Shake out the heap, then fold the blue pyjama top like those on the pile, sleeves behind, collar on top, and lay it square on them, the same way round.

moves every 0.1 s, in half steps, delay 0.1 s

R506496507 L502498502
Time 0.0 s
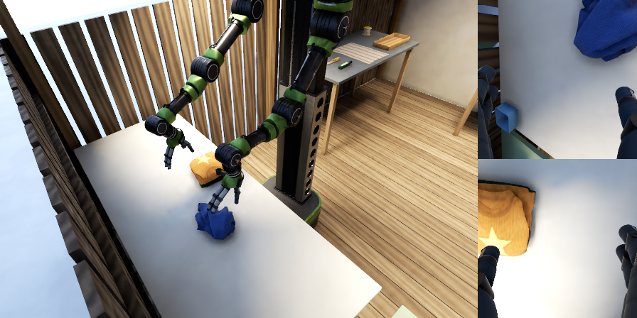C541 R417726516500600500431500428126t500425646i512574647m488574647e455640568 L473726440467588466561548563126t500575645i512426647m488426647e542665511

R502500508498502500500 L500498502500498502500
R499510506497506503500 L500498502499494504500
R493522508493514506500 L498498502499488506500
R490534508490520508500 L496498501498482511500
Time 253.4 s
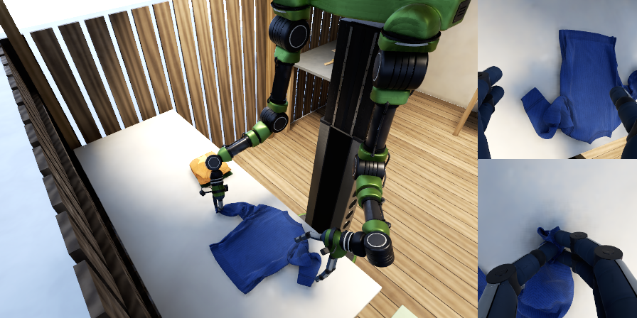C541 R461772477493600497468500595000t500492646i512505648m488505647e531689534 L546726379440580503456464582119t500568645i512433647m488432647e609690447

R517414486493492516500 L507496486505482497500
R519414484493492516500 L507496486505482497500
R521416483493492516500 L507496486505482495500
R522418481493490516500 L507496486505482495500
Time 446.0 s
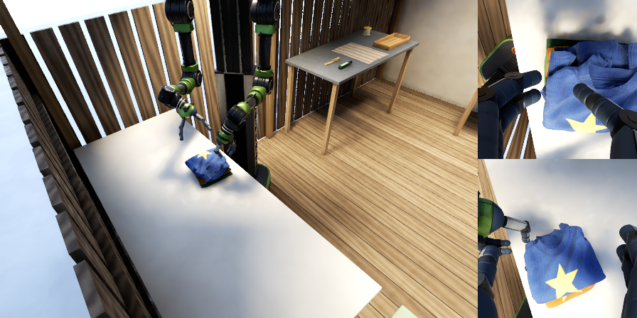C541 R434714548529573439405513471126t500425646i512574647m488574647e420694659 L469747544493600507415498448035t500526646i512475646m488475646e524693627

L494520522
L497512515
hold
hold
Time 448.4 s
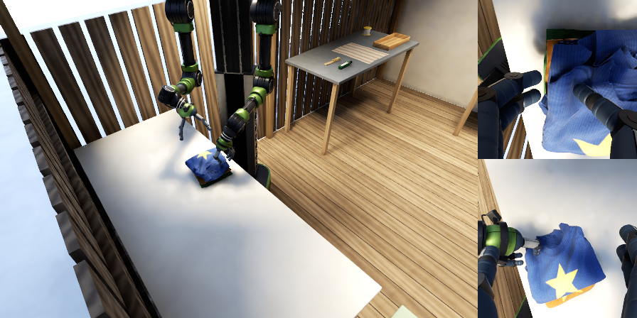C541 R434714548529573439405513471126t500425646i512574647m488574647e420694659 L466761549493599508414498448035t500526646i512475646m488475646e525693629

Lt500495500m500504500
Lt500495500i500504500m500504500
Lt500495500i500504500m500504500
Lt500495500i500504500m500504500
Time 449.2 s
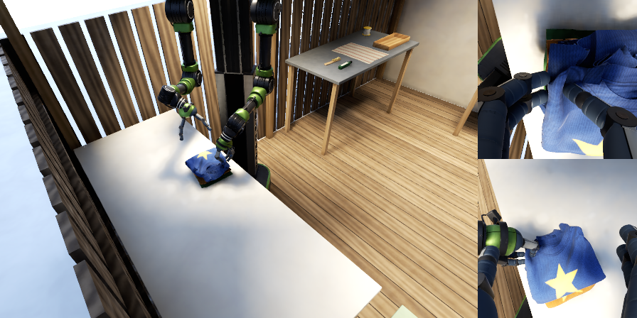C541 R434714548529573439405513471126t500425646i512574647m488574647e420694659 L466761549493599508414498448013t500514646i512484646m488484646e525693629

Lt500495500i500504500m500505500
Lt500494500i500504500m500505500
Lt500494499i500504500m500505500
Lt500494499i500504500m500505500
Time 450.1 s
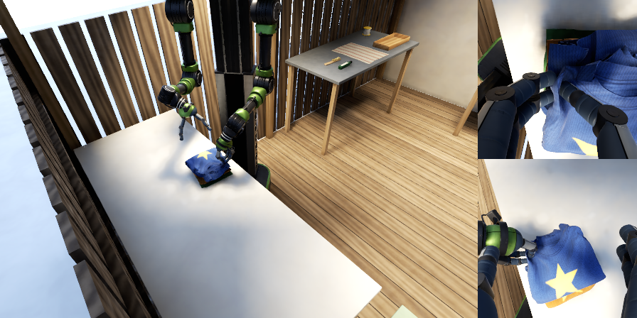C541 R434714548529573439405513471126t500425646i512574647m488574647e420694659 L466761549493599508414498448001t500510647i512491648m488492648e525693629

Li500508499m500504498
Lt500491496i500506497m500506497
Lt500481492i500512494m500513494
Lt500473486i500518490m500520490
Lt500471484i500521489m500522489
hold
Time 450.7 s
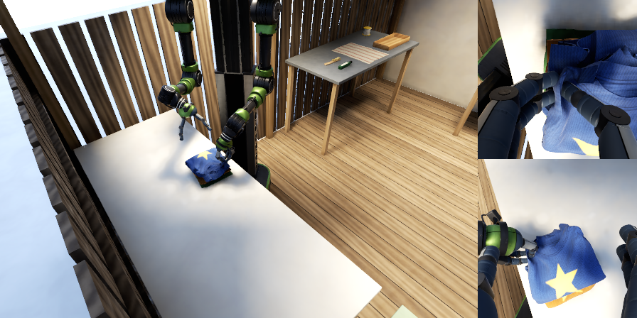C541 R434714548529573439405513471126t500425646i512574647m488574647e420694659 L466761549493599508414498448000t500510647i512493648m488493648e525693629

hold
L503498503
L505498505
L508498507
L510498508
L512498510
L512496510
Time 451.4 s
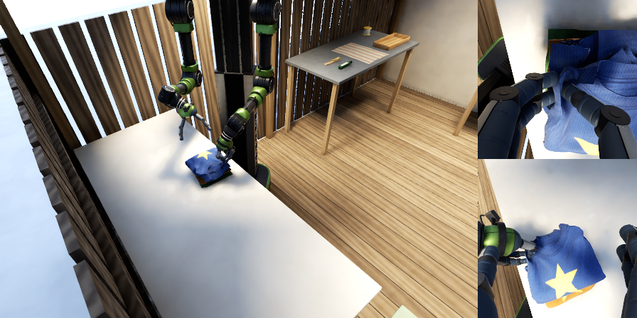C541 R434714548529573439405513471126t500425646i512574647m488574647e420694659 L467761550493599508414498448000t500510647i512493648m488493648e526693630

L510496508
L508496507
hold
hold
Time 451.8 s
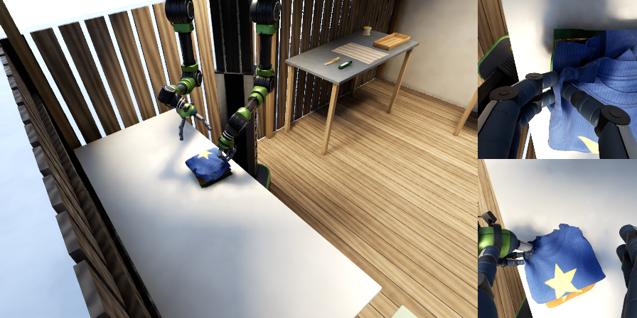C541 R434714548529573439405513471126t500425646i512574647m488574647e420694659 L469761551493599508414498448000t500510647i512493648m488493648e527693632

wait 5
L500498500
L498498498
L495496497
L493496497
L495496497
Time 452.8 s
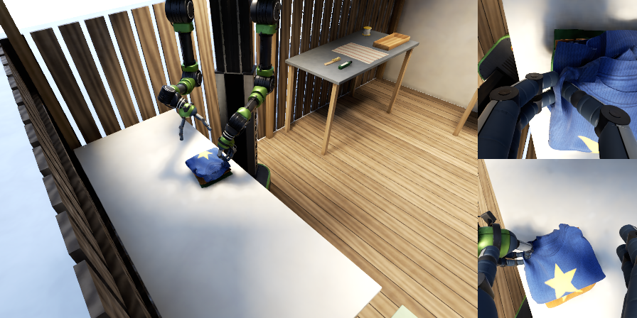C541 R434714548529573439405513471126t500425646i512574647m488574647e420694659 L469760551493599508414498448000t500510647i512493648m488493648e526693631

hold
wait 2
L500498502t500472484i500520489
L500496502t500481489i500512492m500513492
L500494502t500498496i500497497m500498497
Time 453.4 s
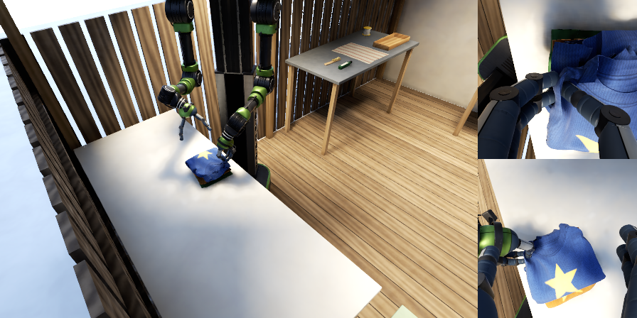C541 R434714548529573439405513471126t500425646i512574647m488574647e420694659 L468760550493599508414498448000t500510647i512493648m488493648e526693631

L500492502t500511499i500487499m500487499
Lt500513500i500486500m500485500
L500494502t500514501i500487501m500486501
L500494502t500506500i500494500m500494500
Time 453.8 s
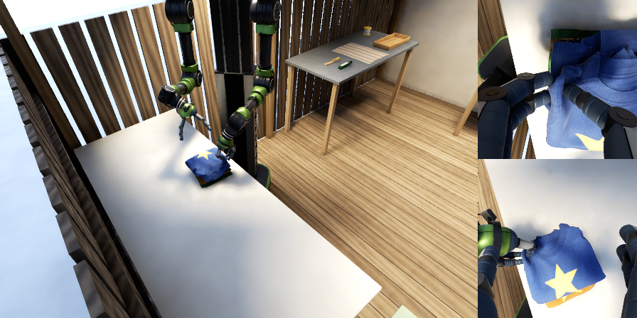C541 R434714548529573439405513471126t500425646i512574647m488574647e420694659 L468759550493599508414498448016t500518645i512484646m488484646e526693631

L500494502t500501500i500499500
L500494502m500501500
hold
hold
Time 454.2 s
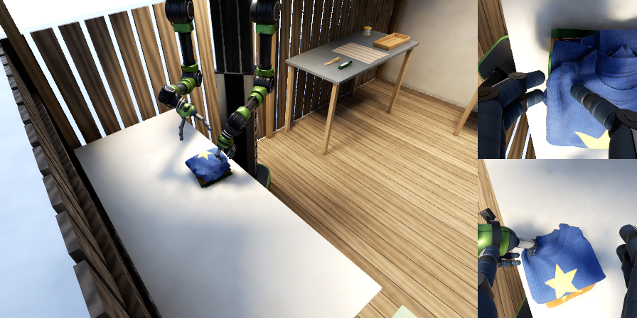C541 R434714548529573439405513471126t500425646i512574647m488574647e420694659 L468759550493599508414498448028t500523645i512479646m488478646e526693631

hold
L500488502
L502478502
L502460502
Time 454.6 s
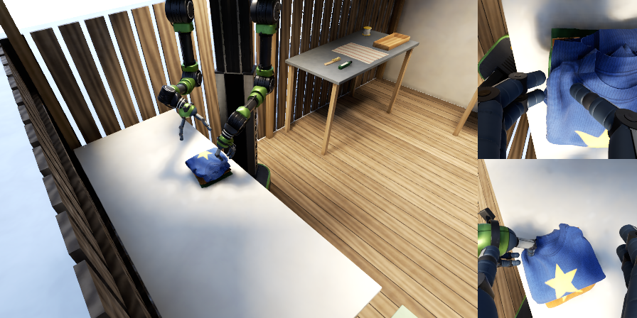C541 R434714548529573439405513471126t500425646i512574647m488574647e420694659 L468758550493599508414498448027t500523645i512479646m488479646e526693631

L506448499
L507440496
L509440494
L507454494
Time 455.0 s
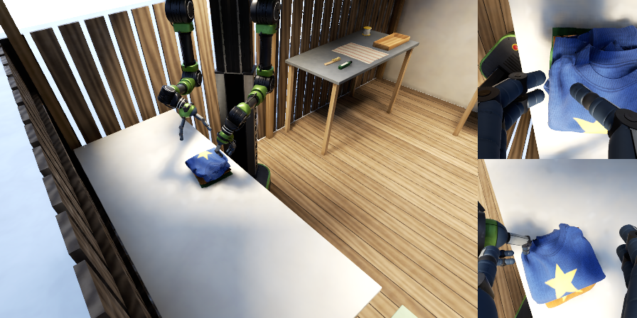C541 R434714548529573439405513471126t500425646i512574647m488574647e420694659 L469750550493599508414498448027t500523645i512479646m488479646e526693631

L503472497
hold
hold
hold
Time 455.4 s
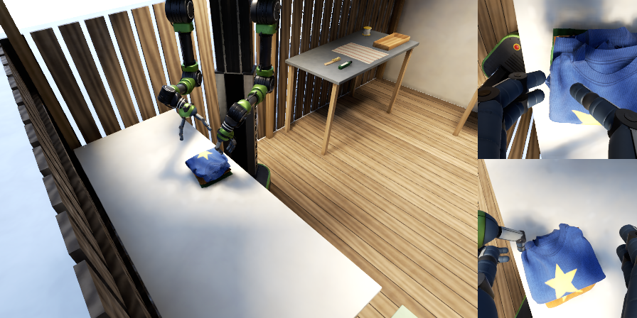C541 R434714548529573439405513471126t500425646i512574647m488574647e420694659 L469746549493599508414498448027t500523645i512479646m488479646e526693631

hold
L505480495498498500500t500509500i500491500m500491500
L509462486496498501500t500517500i500483500m500483500
L513446475t500524500i500476500m500476500
L516442468496498501500t500526500i500473500m500473500
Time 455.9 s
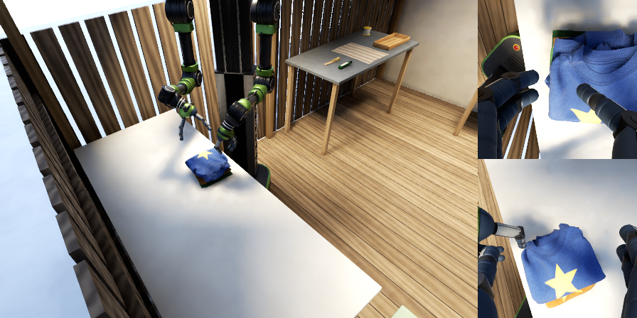C541 R434714548529573439405513471126t500425646i512574647m488574647e420694659 L470743547493599507415497448048t500534646i512468646m488468647e526693631

L518442461496498501500t500526500i500472500m500473500
L521444455497498503500t500527499i500476500m500472499
L523446446497498503500t500520499i500482500m500479499
L524448440497498503500m500487499
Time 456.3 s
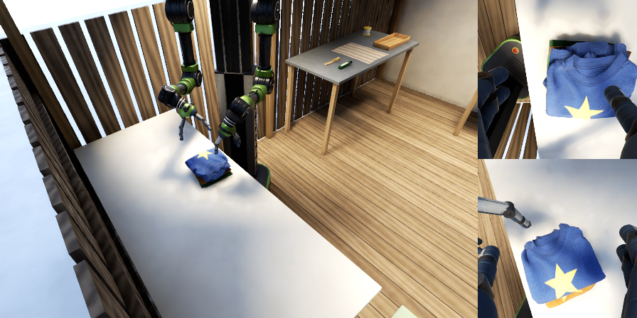C541 R434714548529573439405513471126t500425646i512574647m488574647e420694659 L472734541491600505415495447114t500567646i512436647m488435647e525693627

L526450433496498501500t500505500i500493500
L528456429496498501500
L529460426496498501500
L528466431496498501500i500499500
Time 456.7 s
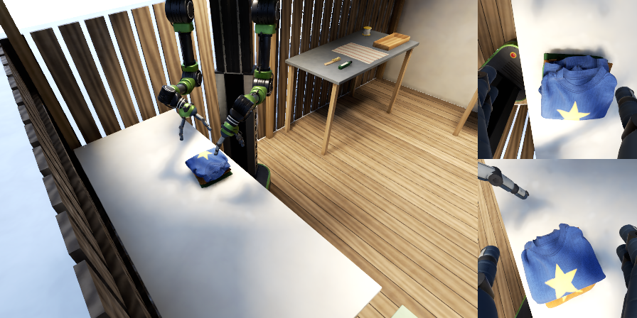C541 R434714548529573439405513471126t500425646i512574647m488574647e420694659 L476727530490599503416494446126t500575645i512426647m488426646e523692619

L524474440
L519480453
R501498504 L512488471498500500500
hold
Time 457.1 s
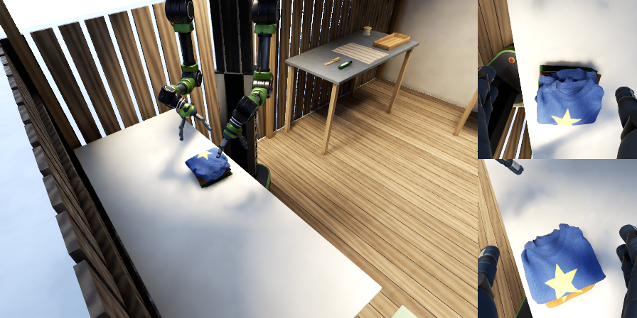C541 R434714548529573439405513471126t500425646i512574647m488574647e420694659 L480723521490599502416493446126t500575645i512426647m488426646e522691611

hold
hold
hold
hold
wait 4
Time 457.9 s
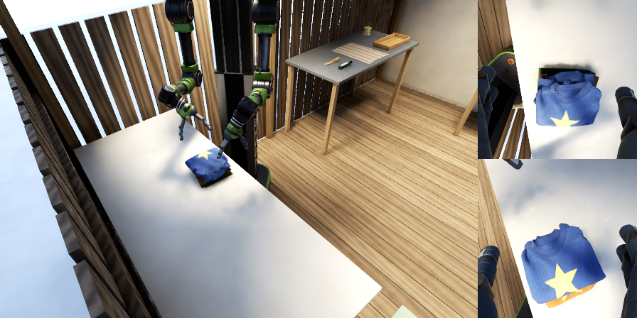C541 R434714548529573439405513471126t500425646i512574647m488574647e420694660 L480722520490599501416492446126t500575645i512426647m488426646e521690609

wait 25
R500500502502502498500t500508500i500491500m500491500
R500504502503504495500t500512500i500488500m500488500
R500508502504508491500t500511500i500489500m500489500
R500512502506510489500t500510499i500489499m500490499
R501514504507512486500t500511500i500489500m500489500
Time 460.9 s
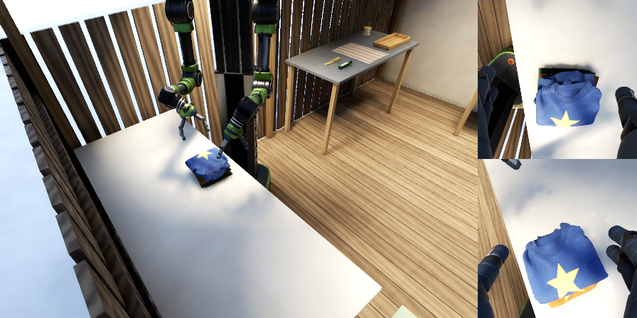C541 R434714548529574439405516474108t500437646i512562647m488562647e420694660 L480722520490599501416492446126t500575645i512426647m488426646e521690609

R501516504507514484500t500511500i500489500m500489500
R501516504508516482500t500512500i500488500m500488500
R501518504508516482500t500511500i500488500m500489500
R500516502508516482500t500511500i500488500m500489500
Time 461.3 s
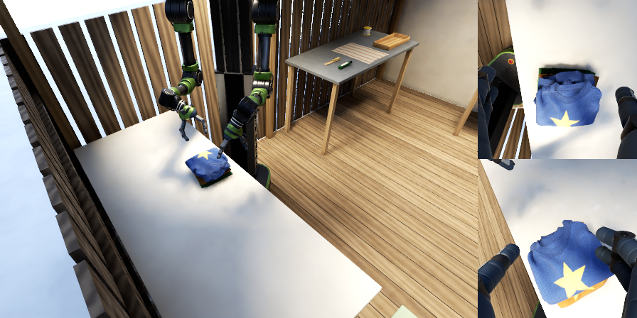C541 R434717548531574440405526482080t500451646i512548647m488548647e421693661 L480722520490599501416492446126t500575645i512426647m488426646e521690610

R498518502508516482500t500511500i500488500m500488500
R500516502508518482500t500512500i500488500m500488500
R501518504508518482500t500512500i500488500m500488500
R501518504510518481500t500512500i500488500m500488500
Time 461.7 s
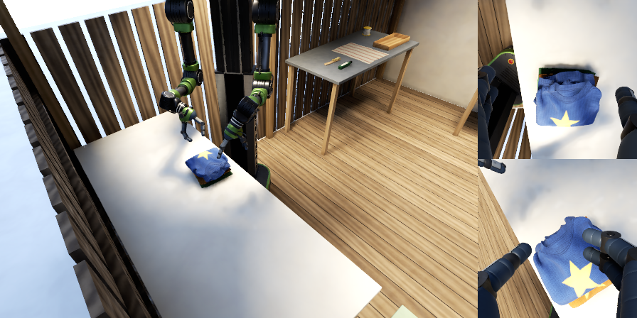C541 R434720548533573440407535492053t500464646i512534647m488534647e421693663 L480722520490599501416492446126t500575645i512426647m488426646e521690609

R501518504510516481500t500513500i500488500m500488500
R501516504508516482500i500492500
R500518502508516482500t500507498i500494499m500494499
R501518504508516482500t500504500i500497500m500497500
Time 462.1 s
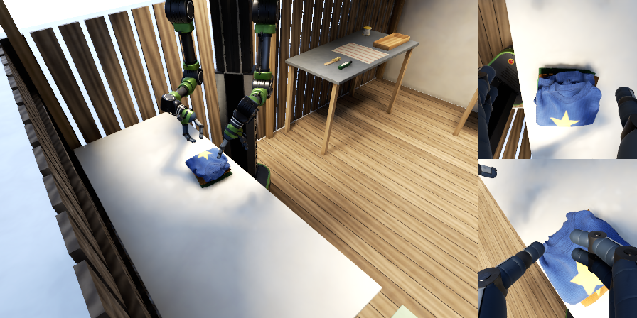C541 R434723548535573441411545502027t500478646i512521647m488522647e422693665 L480722520490599501416492446126t500575645i512426647m488426646e521690609

R500518502508516482500t500506498i500496499m500496499
R501516504508516482500t500513496i500491497m500490497
R501518504508516482500t500502499i500498499m500498499
R499518504510518481500t500506498i500494498m500494498
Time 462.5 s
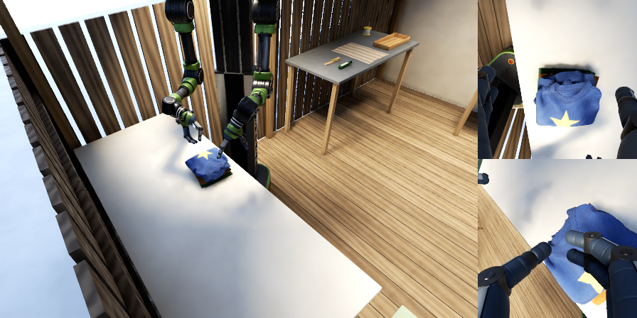C541 R434726548537572442416553512011t500487643i512515645m488515645e422693666 L480722520490599501416492446126t500575645i512426647m488426646e521690609

R499518504508518482500t500494503i500503502m500503502
R500518502508518482500
R500518502508516482500
R500516502508516482500
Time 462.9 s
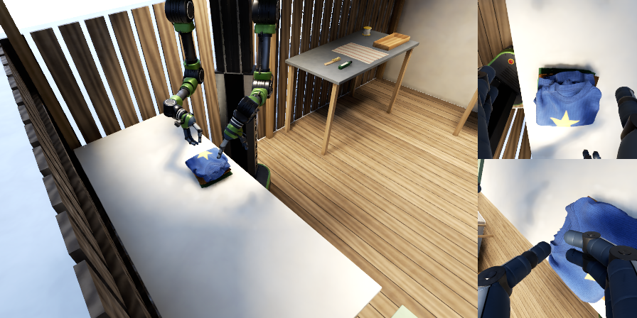C541 R434729549539571442423560522016t500483645i512516646m488517646e423693668 L480722520490599501416492446126t500575645i512426647m488426646e521690609

R501518504510516481500
R501518504510516481500t500499500
R501518504508516482500
R501518504508516482500
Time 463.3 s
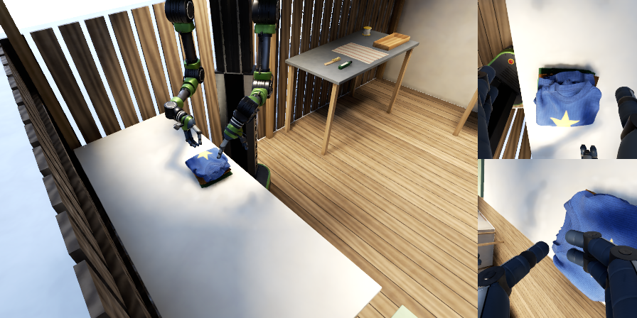C541 R434731549541571442431565531018t500482646i512517647m488517647e423693669 L480722520490599501416492446126t500575645i512426647m488426646e521690609

R501518504508518482500
R500516502508518482500
R500516502509516484500
R500518502508516482500
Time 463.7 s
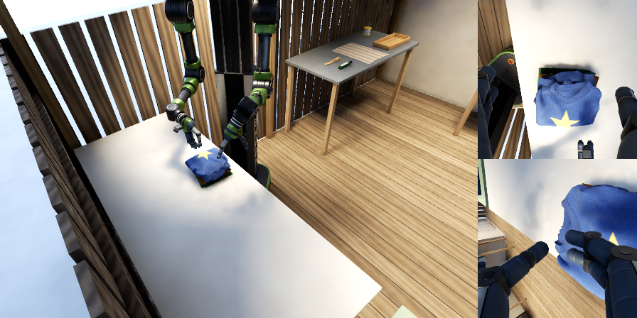C541 R435734549543569441442571541019t500482646i512517647m488517647e423693671 L480722520490599501416492446126t500575645i512426647m488426646e521690609

R501518504508516482500
R501516504508516482500
R501516504509514484500
R501512504508512488500
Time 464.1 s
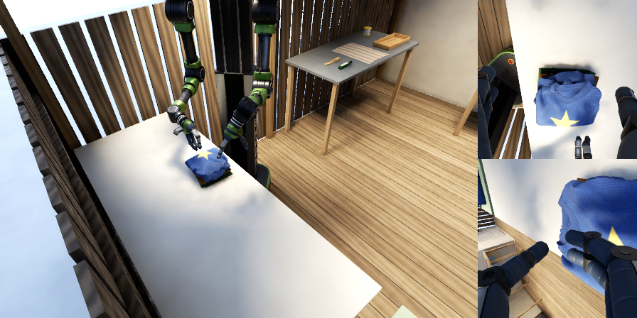C541 R435737549544568441453573549019t500482646i512517647m488517647e424692672 L480722520490599501416492446126t500575645i512426647m488426646e521690609

R501510504506510490500
hold
R500502502
hold
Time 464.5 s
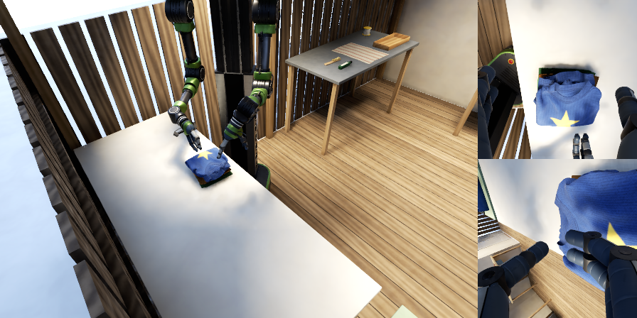C541 R435739549545567441459574553019t500482646i512517647m488517647e424692672 L480722520490599501416492446126t500575645i512426647m488426646e521690609

hold
R500502502
R500508502
R500516502
R500522502
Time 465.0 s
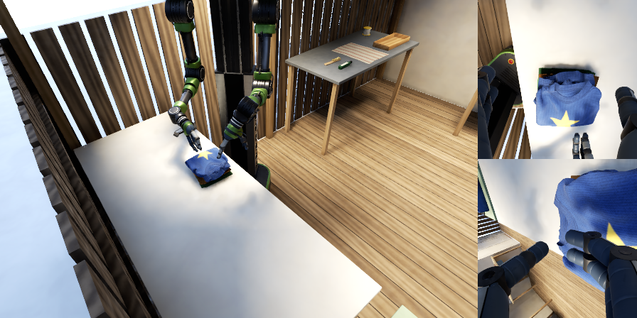C541 R435739549545567441459574554019t500482646i512517647m488517647e424692672 L480722520490599501416492446126t500575645i512426647m488426646e521690609

R500528502
R500532502
R500534502
R500536502
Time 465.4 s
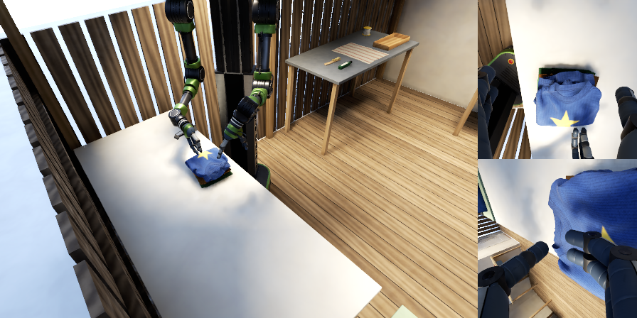C541 R435744549545567441459574553019t500482646i512517647m488517647e423693671 L480722520490599501416492446126t500575645i512426647m488426646e521690609

R500536502
R500536502
R500536502
R500536502
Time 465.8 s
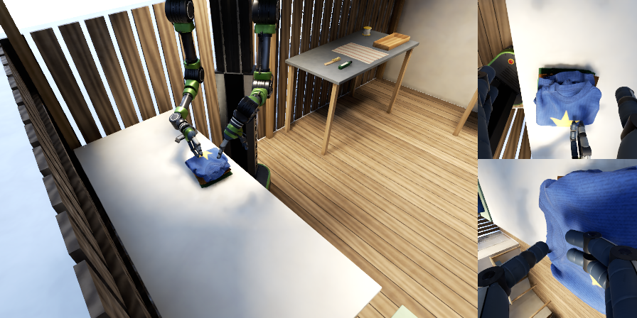C541 R435749549545567441459574553019t500482646i512517647m488517647e423693669 L480722520490599501416492446126t500575645i512426647m488426646e521690609

R500534502
R500530502
R500524502
R500518502
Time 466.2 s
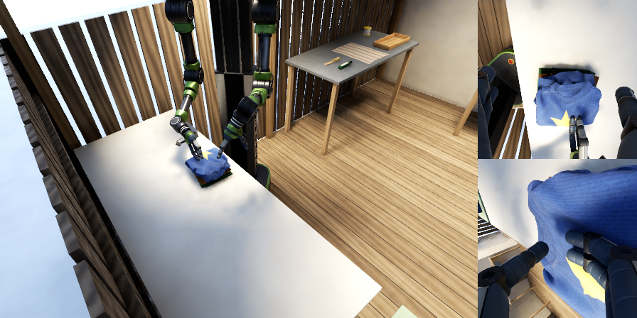C541 R435755549545567441459574553019t500482646i512517647m488517647e422693667 L480722520490599501416492446126t500575645i512426647m488426646e521690609

R500512502
hold
hold
hold
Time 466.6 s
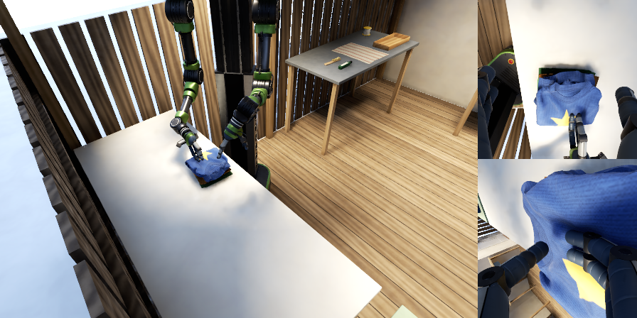C541 R435757549545567441459574553019t500482646i512517647m488517647e422693666 L480722520490599501416492446126t500575645i512426647m488426646e521690609

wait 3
R500490502
R500480502
R500464502
R500452502
R501438504 L500498502
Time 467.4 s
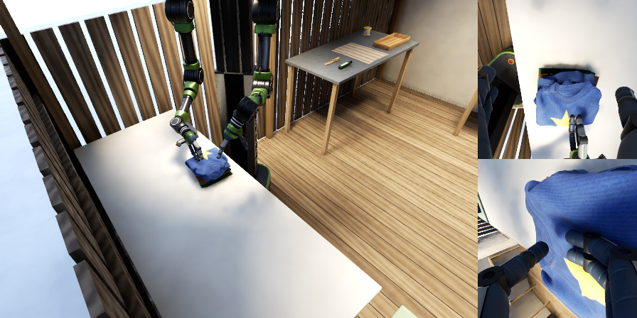C541 R435756549545567441459574554019t500482646i512517647m488517647e422693667 L480722520490599501416492446126t500575645i512426647m488426646e521690609

R499432506
R500432510
R501436512
R501446512
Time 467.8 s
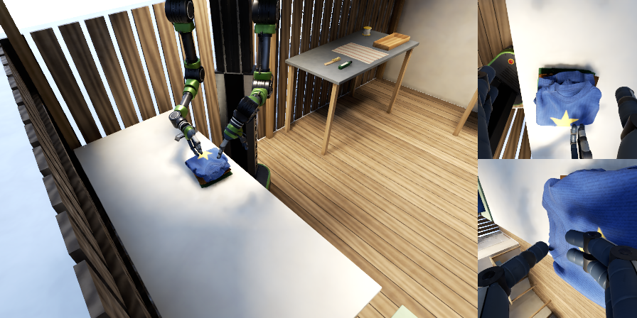C541 R435745550545567441459574554019t500482646i512517647m488517647e423693671 L480722520490599501416492446126t500575645i512426647m488426646e521690609

R500458510
R500472508
hold
hold
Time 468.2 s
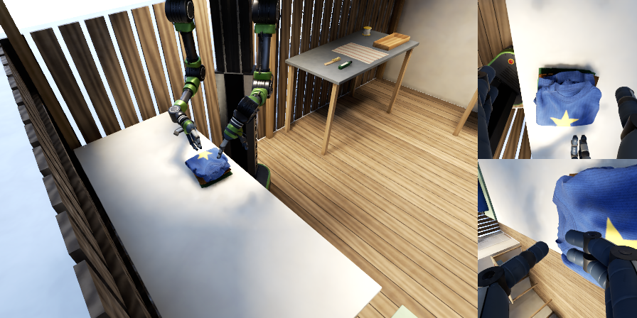C541 R435738551545567441459574554019t500482646i512517647m488517647e424692674 L480722520490599501416492446126t500575645i512426647m488426646e521690609

R500498502
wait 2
R501500494
R499502484
R498504470
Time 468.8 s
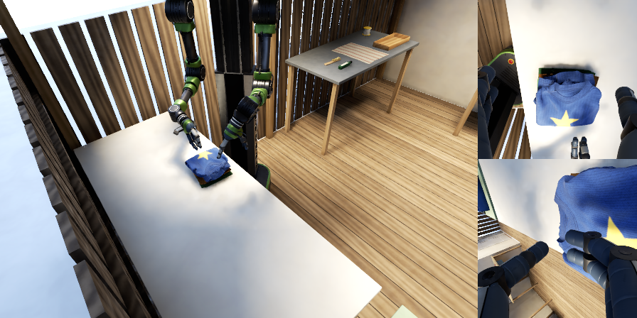C541 R435737551545567441459574554019t500482646i512517647m488517647e424692675 L480722520490599501416492446126t500575645i512426647m488426646e521690609

R496508462
R494512454
R496518454
R496522454
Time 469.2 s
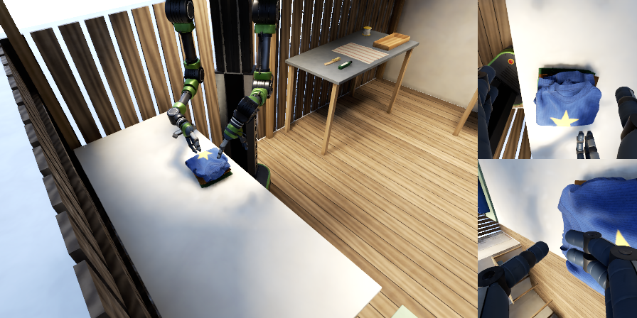C541 R434739545545567441459574553019t500482646i512517647m488517647e423693669 L480722520490599501416492446126t500575645i512426647m488426646e521690609

R497526460
R497532466
R498538472
R497544478
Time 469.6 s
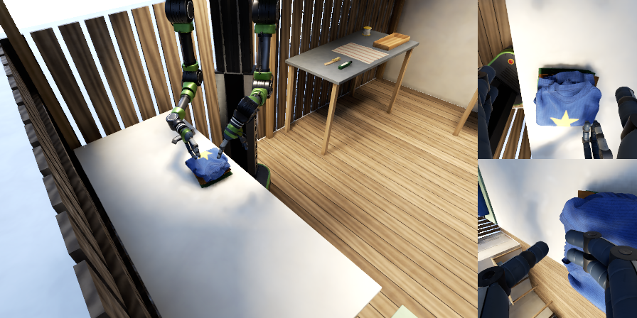C541 R433743538545567441459574553019t500482646i512517647m488517647e421693662 L480722520490599501416492446126t500575645i512426647m488426646e521690609

R499550486
R498548492
R500546498
R500538500
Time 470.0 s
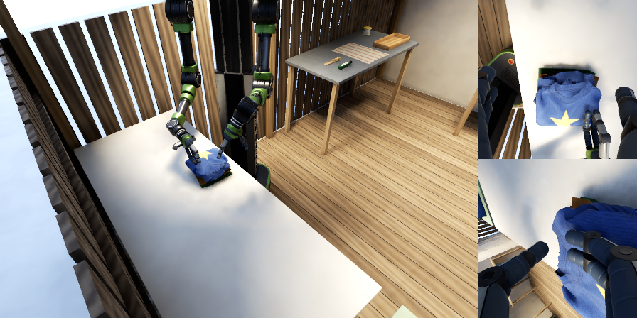C541 R433751536545567441459574553019t500482646i512517647m488517647e420694656 L480722520490599501416492446126t500575645i512426647m488426646e521690609

R500530502
hold
hold
hold
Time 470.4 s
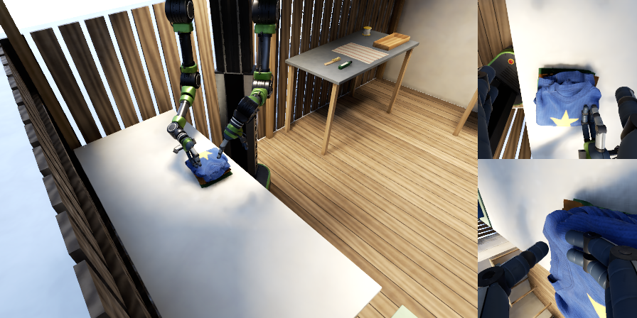C541 R433756535545567441459574553019t500482646i512517647m488517647e419693654 L480722520490599501416492446126t500575645i512426647m488426646e521690609

R500500502
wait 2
R500502502
R500506502
R500510502
R500512502
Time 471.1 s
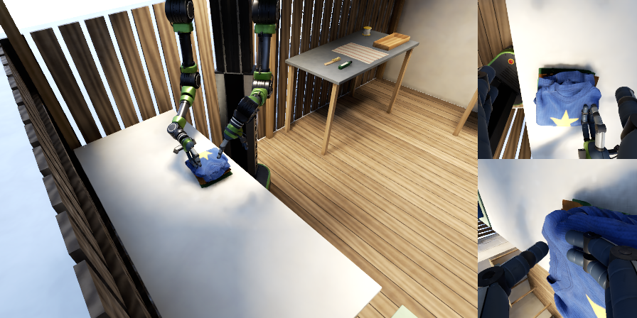C541 R433756536545567441459574553019t500482646i512517647m488517647e419693653 L480722520490599501416492446126t500575645i512426647m488426646e521690609

hold
hold
hold
hold
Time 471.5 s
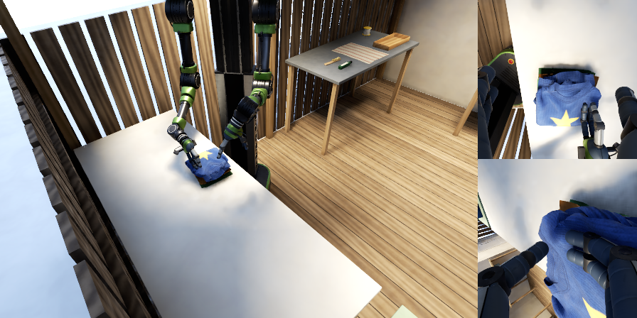C541 R433758535545567441459574553019t500482646i512517647m488517647e419693653 L480722520490599501416492446126t500575645i512426647m488426646e521690609

R500490502
R500480502
R500466502
R500456502
R500448502
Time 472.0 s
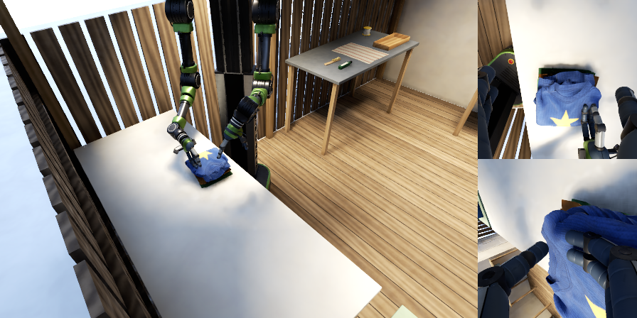C541 R433756536545567441459574554019t500482646i512517647m488517647e419693654 L480722520490599501416492446126t500575645i512426647m488426646e521690609

R501444504
R498442511
R494442518
R490444529
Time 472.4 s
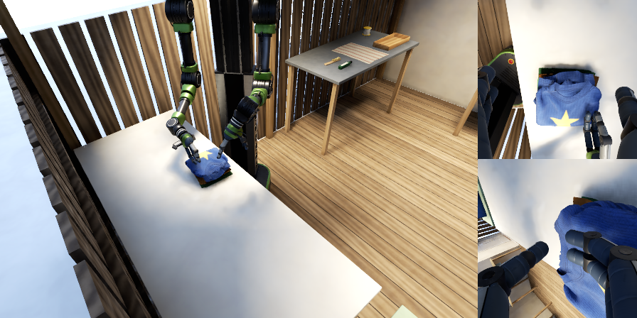C541 R433748536545567441459574554019t500482646i512517647m488517647e420694657 L480722520490599501416492446126t500575645i512426647m488426646e521690609

R486448538
R483452545
R483458547
R485466542
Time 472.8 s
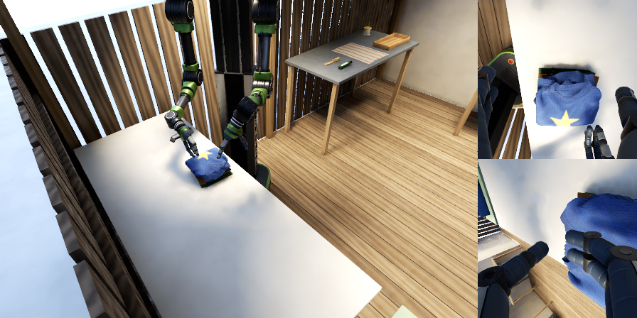C541 R431741540545567441459574554019t500482646i512517647m488517647e422693664 L480722520490599501416492446126t500575645i512426647m488426646e521690609

R489476535
R493486524
R497492513
hold
